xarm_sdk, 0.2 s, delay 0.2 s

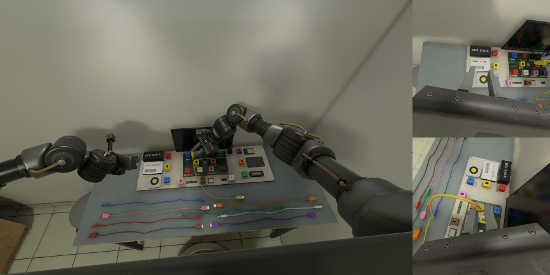R 564 12 152, -6 65 -76, 91 35 22, 16. L 507 264 225, 58 -11 -81, -18 -98 0, 29. Base. Head -5 52. Camera 125 -5 826, 61 -5 -79, -9 -100 0
right.set_servo_cartesian([564.2, 11.8, 151.8, 163.6, -37.9, 121.1])
right.set_gripper_position(121)
left.set_servo_cartesian([507.1, 264.4, 225.1, 179.9, -36.0, -10.5])
left.set_gripper_position(222)
base.move(0.0, 0.0, 0.0)
head.move(-4.9, 51.9)

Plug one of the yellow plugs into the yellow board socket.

right.set_servo_cartesian([582.0, -0.4, 85.6, 178.6, -38.1, 92.2])
right.set_gripper_position(0)
left.set_servo_cartesian([507.8, 262.6, 225.0, 180.0, -35.9, -10.6])
